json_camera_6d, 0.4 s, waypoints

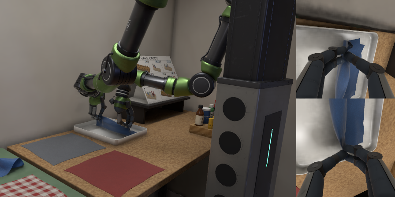R -99 126 1239, 17 89 42, 58 -43 69, 0, tips 0 -6 143, 12 6 145, -12 5 145. L -256 95 1353, -3 86 51, 58 -40 71, 0, tips 0 6 141, 12 -6 144, -12 -6 144. Base. Camera 1226, 6 -98 -19
{"right": {"position": [-0.099, 0.126, 1.239], "rotation": [-0.792, -0.125, 0.597, 0.585, -0.434, 0.685], "gripper": 0.000, "thumb": [0.000, -0.006, 0.143], "index": [0.012, 0.006, 0.145], "middle": [-0.012, 0.005, 0.145]}, "left": {"position": [-0.256, 0.095, 1.353], "rotation": [-0.812, -0.314, 0.491, 0.583, -0.400, 0.707], "gripper": 0.000, "thumb": [0.000, 0.006, 0.141], "index": [0.012, -0.006, 0.144], "middle": [-0.012, -0.006, 0.144]}, "base": [0.000, 0.000, 0.000]}

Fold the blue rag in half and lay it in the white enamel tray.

{"right": {"position": [-0.115, 0.151, 1.222], "rotation": [-0.789, -0.128, 0.600, 0.565, -0.536, 0.628], "gripper": 0.000, "thumb": [0.000, 0.008, 0.135], "index": [0.012, -0.007, 0.139], "middle": [-0.012, -0.006, 0.139]}, "left": {"position": [-0.273, 0.118, 1.337], "rotation": [-0.825, -0.301, 0.478, 0.563, -0.510, 0.651], "gripper": 0.000, "thumb": [0.000, -0.006, 0.135], "index": [0.012, 0.005, 0.139], "middle": [-0.012, 0.004, 0.140]}, "base": [0.000, 0.000, 0.000]}
